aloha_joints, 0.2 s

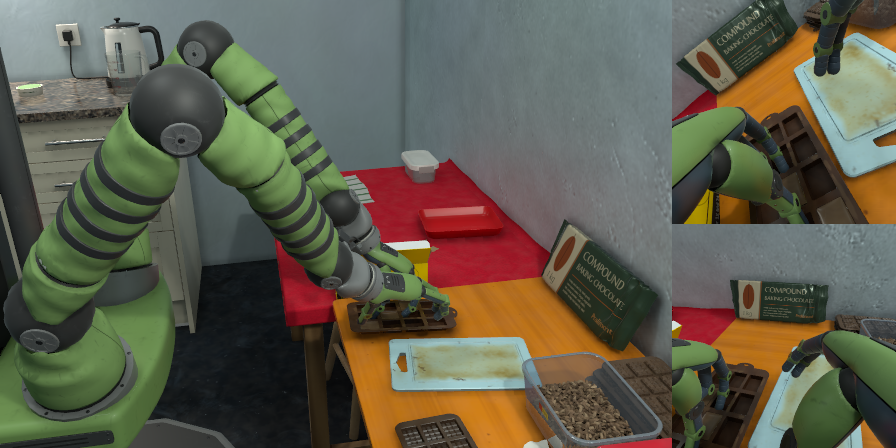R joints 5 30 12 128 7 -22 2, 609 -95 87, 13 49 -86, 99 -12 9, 118, tips 15 -28 141, 23 110 144, 6 110 144. L joints -42 47 -25 111 -82 11 99, 614 13 30, -7 0 -100, -100 7 7, 31, tips 15 -8 146, 15 -72 144, 7 -37 67. Torso joints 271. Camera 373 -1097 718, 12 91 -40, 99 -14 -4
[-0.737, 0.820, -0.431, 1.932, -1.438, 0.195, 1.722, 0.26, 0.015, -0.008, 0.146, 0.015, -0.072, 0.144, 0.007, -0.037, 0.067, 0.094, 0.520, 0.202, 2.227, 0.126, -0.387, 0.033, 1.00, 0.015, -0.028, 0.141, 0.023, 0.110, 0.144, 0.006, 0.110, 0.144, 0.271]

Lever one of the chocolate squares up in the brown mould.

[-0.775, 0.834, -0.472, 1.966, -1.800, 0.191, 2.103, 0.13, 0.016, -0.017, 0.148, 0.016, -0.062, 0.141, 0.006, -0.036, 0.067, 0.093, 0.518, 0.202, 2.227, 0.127, -0.386, 0.033, 1.00, 0.015, -0.028, 0.141, 0.023, 0.110, 0.144, 0.006, 0.110, 0.144, 0.270]
